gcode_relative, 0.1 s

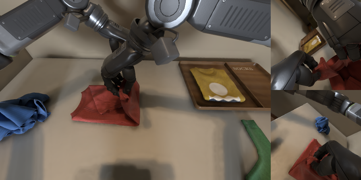R 411 56 959, 0 -12 -99, 0 99 -12, 0, tips 16 42 122, 21 58 125, 4 57 125, -13 52 122, -27 54 109. L 550 53 959, 0 -12 -99, 0 99 -12, 4, tips 16 -40 123, 22 -59 125, 4 -58 125, -12 -53 122, -27 -54 109. Base. Head 0 36. Camera 200 28 1210, 65 -2 -76, 0 -100 2

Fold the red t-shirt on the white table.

T1 G91 G1 X0.6 Y10.9 Z-3.0 A-0.9 B-0.4 C0.0 S0.0
T2 G91 G1 X0.6 Y11.1 Z-2.0 A-1.1 B-0.3 C0.0 S0.0
